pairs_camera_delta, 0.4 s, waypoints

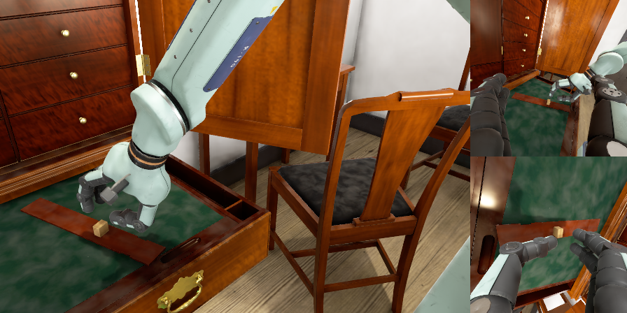R -211 113 701, -43 65 63, -77 -62 11, 27, tips 0 5 167, 15 54 178, -15 54 178. L -391 21 471, 40 -39 83, 89 -7 -46, 152, tips 0 92 177, 15 -91 178, -15 -91 178. Camera 1305, 1 -87 -49

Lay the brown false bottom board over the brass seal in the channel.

R: position x=-25 y=+34 z=+35 rotation rx=-0.3 ry=-0.1 rz=+0.3 grip=+1 thumb thumb_x=+0 thumb_y=+0 thumb_z=+0 index index_x=+0 index_y=+0 index_z=+0 middle middle_x=+0 middle_y=+0 middle_z=+0 | L: position x=+0 y=+0 z=+0
